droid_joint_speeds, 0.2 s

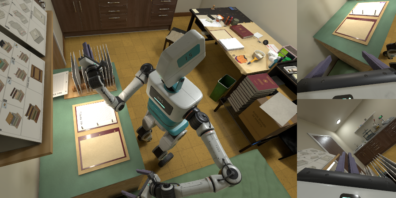R joints 63 -8 1 100 -117 -85 -109, 365 -453 532, -30 -94 14, -61 8 -79, 12. L joints 106 70 -115 101 -53 44 -63, 521 235 122, 32 -63 -71, -94 -30 -16, 128. Torso joints 375. Base. Camera 644 351 1151, -44 -40 -80, -77 62 12

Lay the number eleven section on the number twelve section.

[0.06, -0.04, 0.52, -0.31, 0.20, -0.13, -0.40, 0.91, 0.00, 0.00, 0.00, 0.00, 0.00, 0.00, 0.00, 0.00, 0.000, 0.000, 0.000, 0.00]
